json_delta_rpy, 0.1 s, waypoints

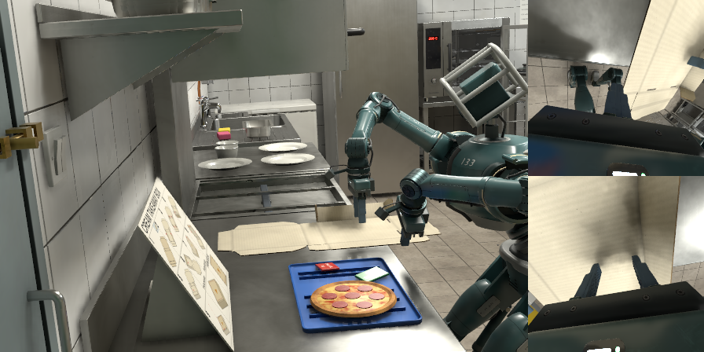R 413 -51 27, 0 0 -100, 0 -100 0, 56. L 340 188 20, 1 -51 -86, 0 -86 51, 0. Base. Camera 768 1796 575, -4 -98 -21, -100 5 -7

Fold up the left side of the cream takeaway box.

{"right": {"position": {"x": -1.9, "y": 2.1, "z": -19.0}, "rotation": {"roll": -0.2, "pitch": 0.1, "yaw": 0.0}}, "left": {"position": {"x": -0.2, "y": -5.0, "z": -24.0}, "rotation": {"roll": 0.2, "pitch": 0.2, "yaw": 0.0}}, "base": {"forward": -0.1, "left": 0.0, "turn_left": 0.0}}
